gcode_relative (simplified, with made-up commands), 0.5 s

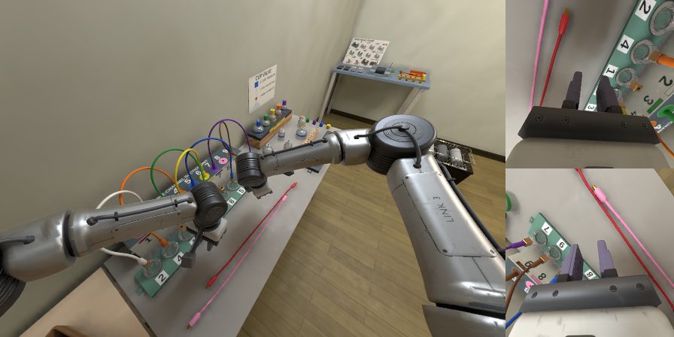R 546 -226 120, 19 -39 -90, -97 8 -24, 27. L 461 8 97, -5 23 -97, 75 65 12, 27. Base. Camera 232 -34 605, 62 -30 -73, -43 -90 0

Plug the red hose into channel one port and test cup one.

T1 G91 G1 X5.0 Y-64.1 Z-28.6 A-15.2 B5.9 C8.7 S26.7
T2 G91 G1 X-32.7 Y-5.6 Z-18.2 A14.6 B14.2 C-4.0 S26.7
